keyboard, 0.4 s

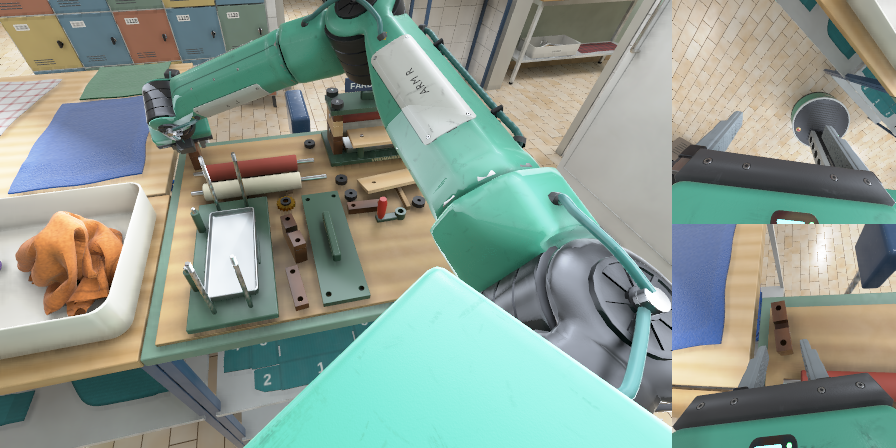R -342 445 665, -23 77 59, 93 0 37, 44. L -595 233 -113, 0 100 0, 72 0 69, 110. Base. Head -44 47. Camera 533, 0 73 68, 100 0 0

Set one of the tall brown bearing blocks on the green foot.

R> f2 w1
